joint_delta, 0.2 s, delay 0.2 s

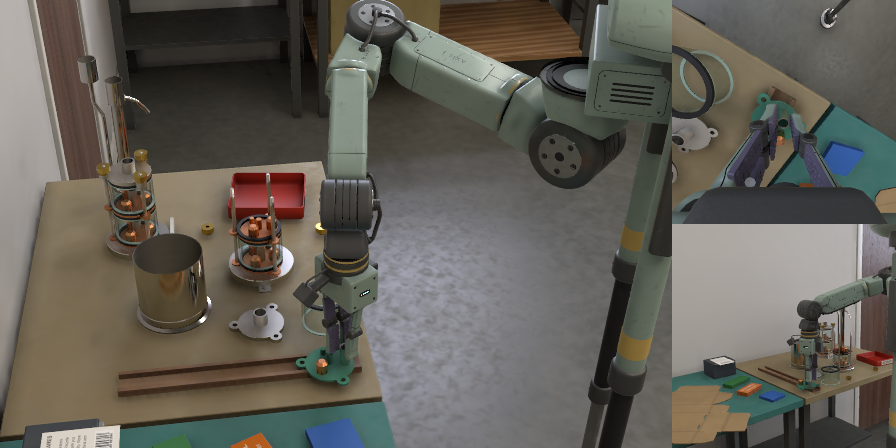R joints 25 104 -98 129 -84 75 51, 519 234 56, 0 0 -100, -79 62 0, 16. Torso joints 581. Base. Camera 267 1300 1026, 20 -80 -57, -97 -24 0

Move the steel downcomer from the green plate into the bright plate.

R500500500500500500500493 B500500500
